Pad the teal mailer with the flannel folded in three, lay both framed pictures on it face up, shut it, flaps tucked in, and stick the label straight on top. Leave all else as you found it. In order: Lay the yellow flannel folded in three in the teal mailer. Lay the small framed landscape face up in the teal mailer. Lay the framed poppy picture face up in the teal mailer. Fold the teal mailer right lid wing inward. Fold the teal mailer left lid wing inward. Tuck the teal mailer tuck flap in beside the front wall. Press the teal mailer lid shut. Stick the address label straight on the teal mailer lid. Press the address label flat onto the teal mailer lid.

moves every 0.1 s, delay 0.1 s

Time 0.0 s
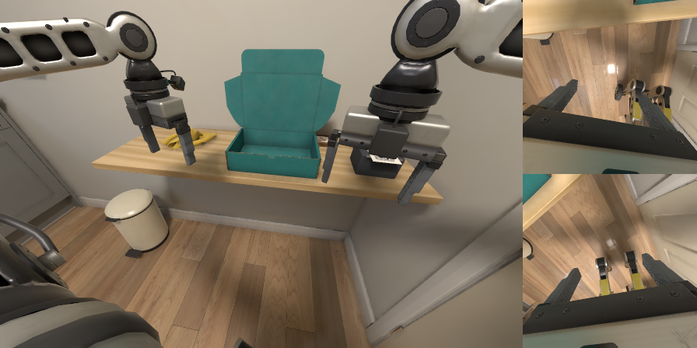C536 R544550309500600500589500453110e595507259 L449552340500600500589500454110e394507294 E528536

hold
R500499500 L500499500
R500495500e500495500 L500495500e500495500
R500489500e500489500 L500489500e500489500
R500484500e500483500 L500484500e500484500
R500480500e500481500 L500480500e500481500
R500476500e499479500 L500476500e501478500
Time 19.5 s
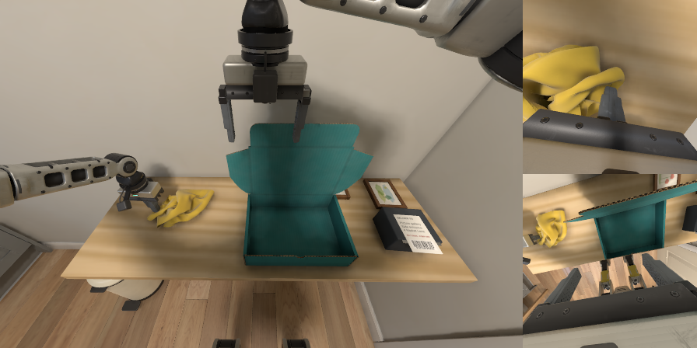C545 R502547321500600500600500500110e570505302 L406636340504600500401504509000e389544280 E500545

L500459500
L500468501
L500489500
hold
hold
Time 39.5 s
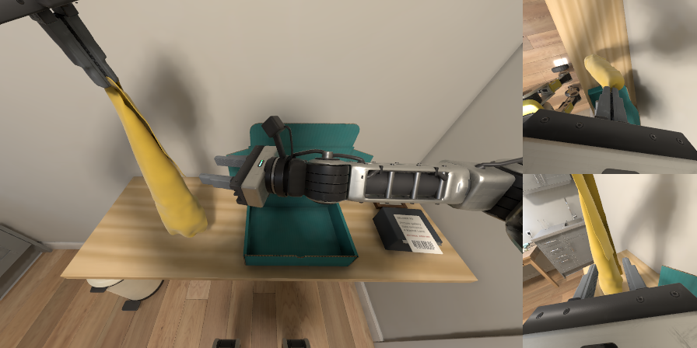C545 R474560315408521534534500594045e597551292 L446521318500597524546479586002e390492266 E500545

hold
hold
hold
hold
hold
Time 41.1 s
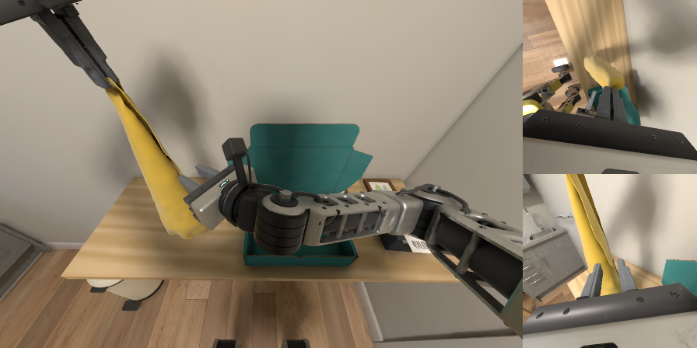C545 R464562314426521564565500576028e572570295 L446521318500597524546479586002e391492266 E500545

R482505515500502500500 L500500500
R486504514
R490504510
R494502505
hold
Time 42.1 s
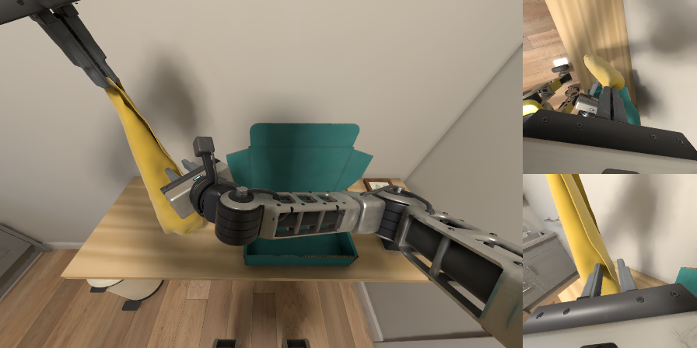C545 R454565321430521568570500572013e562571296 L446521318500597524546479586002e390492265 E500545

hold
hold
hold
hold
hold
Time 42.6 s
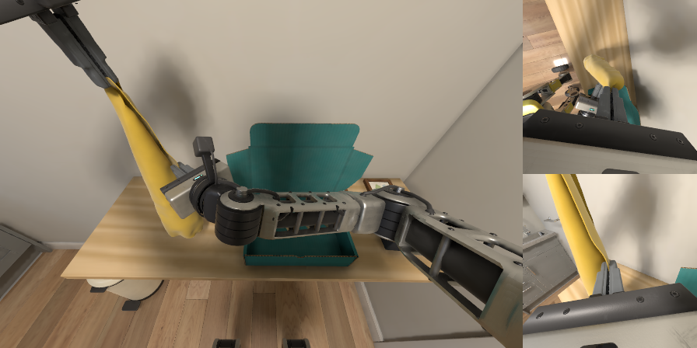C545 R454565321430521568570500572002e562571296 L446521318500597524546479586002e390492265 E500545

hold
hold
hold
hold
hold
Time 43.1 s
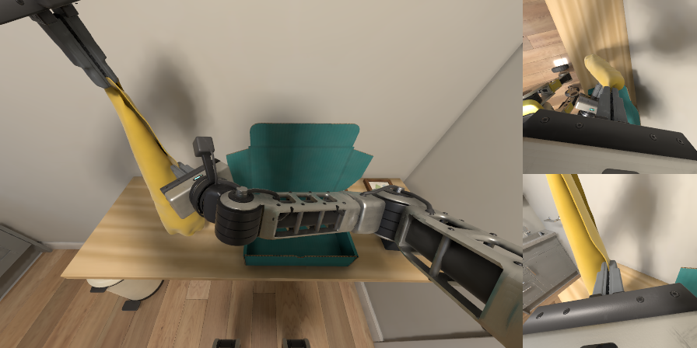C545 R454565321430521568570500572002e562571296 L446521318500597524546479586002e390492265 E500545

hold
hold
hold
hold
hold
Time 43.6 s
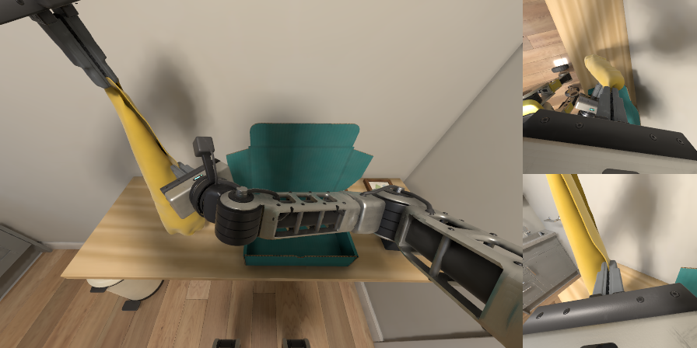C545 R454565321430521568570500572002e562571296 L446521318500597524546479586002e390492265 E500545

hold
hold
hold
hold
R511498500499499496500 L505500500
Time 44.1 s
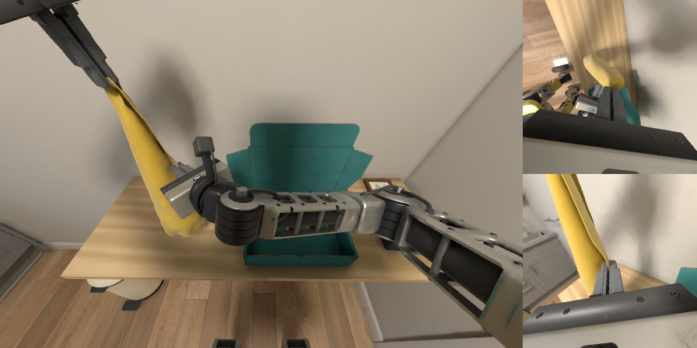C545 R454565321430521568570500572002e562571296 L446521318500597524546479586002e390492265 E500545

R524495499498497492500 L512500499
R539490499497495487500e537467511 L520499499500499500500
R551486499496494482500e548452511 L526499499
R559482498495493478500e553442505 L530499499500498499500
R562479497494492476500e554438496 L532499499
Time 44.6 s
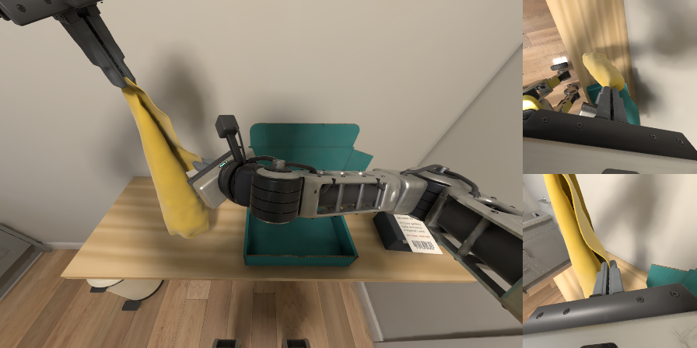C545 R470561321431537563564490576002e577558299 L454521317500597524545479587002e395489269 E500545

R561477497494491475500 L533499498501498499500
R560476497494491475500 L533500498501498499500
R559474497494492476500 L533500498500498499500e525486509
R558472497494492476500 L533499499500498499500
R556470496494491475500 L533498499501498499500
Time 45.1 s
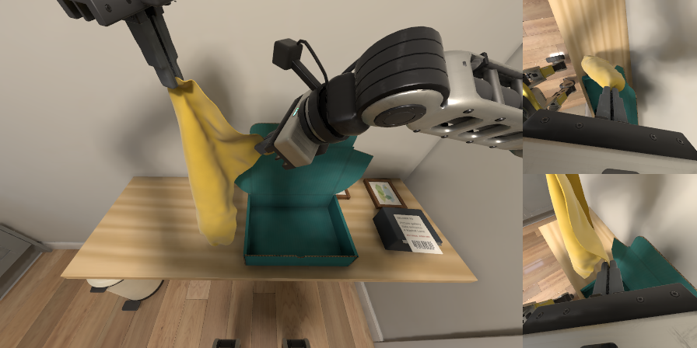C545 R503549319447570548543474586002e602529292 L472521317500597525541478588002e407482274 E500545

R554468495494491475500 L533499498501498500500
R553467496494492476500 L533500499500498499500
R551466496494492476500 L533500499500498499500
R546466497494492477500e498471492 L530500498
R540468497495493478500e497465488 L527499498501499499500
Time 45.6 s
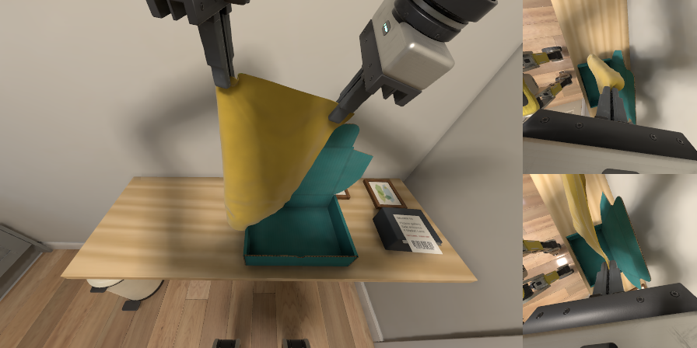C545 R532532317477592533516470594002e608514285 L490520316500597525538477590002e422477279 E500545

R530475497497495483500e497469488 L521499499
R519482498498496489500e498478490 L514499500500499500500
R509491500499498494500e498488495 L507500500500499500500
hold
hold
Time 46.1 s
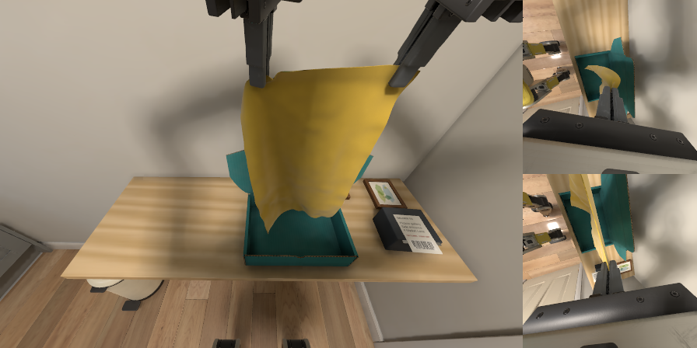C545 R546520315499597526500474597002e606501279 L500520315500597526536476590002e431475281 E500545

R501500500
hold
hold
hold
hold
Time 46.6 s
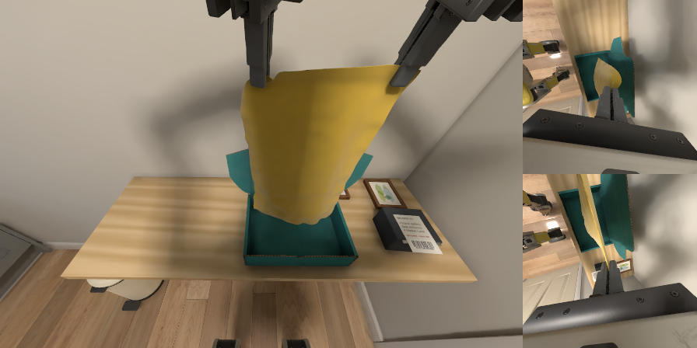C545 R546520315500596526500474596002e607501279 L500520315500597526536476590002e431475281 E500545

hold
hold
hold
hold
hold
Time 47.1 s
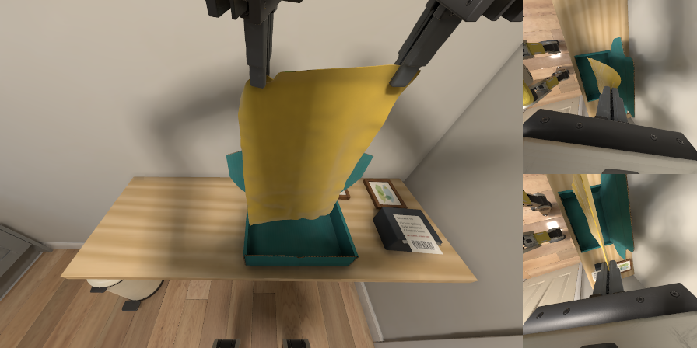C545 R546520315500596526500474596002e607501279 L500520315500597526536476590002e431475281 E500545

hold
hold
hold
hold
hold
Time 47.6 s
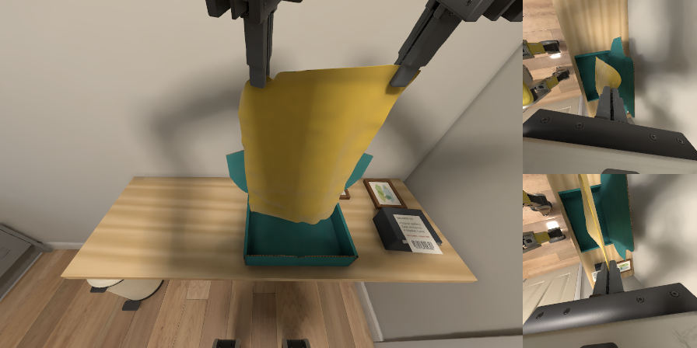C545 R547520315500596526500474596002e607501279 L500520315500597526536476590002e431475281 E500545

hold
hold
hold
hold
hold
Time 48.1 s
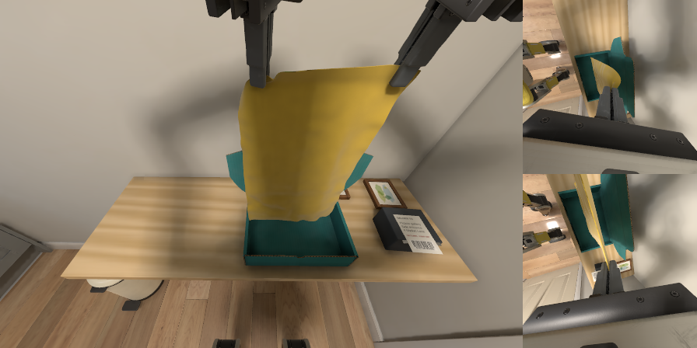C545 R547520315500596526500474596002e607501279 L500520315500597526536476590002e431475281 E500545

hold
hold
hold
hold
hold
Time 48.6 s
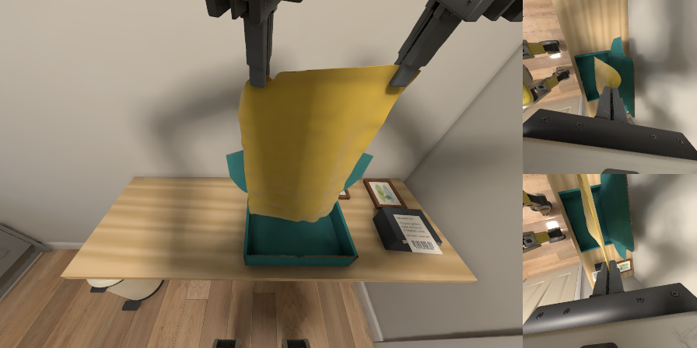C545 R547520315500596526500474596002e607501279 L500520315500597526536476590002e431475281 E500545

hold
hold
hold
hold
hold
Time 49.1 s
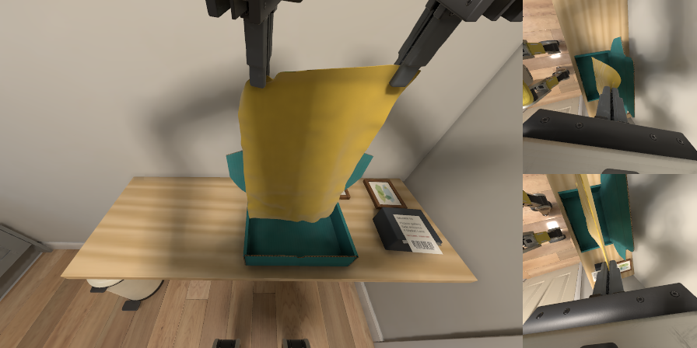C545 R547520315500596526500474596002e607501279 L500520315500597526536476590002e431475281 E500545

R502502499 L501503499500506502500
R503504498e504499494 L502505499500512504500
R504505498e505497492 L503506498500514504500e502502502
R504504497e505498492 L503506498500515504500e502501502
R504504497500501500500e505498493 L503506498500515504500
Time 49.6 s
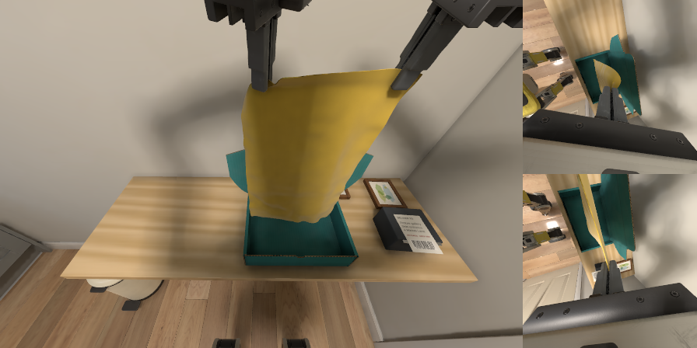C545 R547521315500596526500474596002e608500277 L501522315500597526549477584002e432476282 E500545

R504505497e505499493 L503507498500515504500
R504505497e505499493 L503506498500515505500
R505505497e505499493 L503506497500515505500
R505505497e504501495 L503506497500515504500
R504506497e504502496 L502507498500514504500
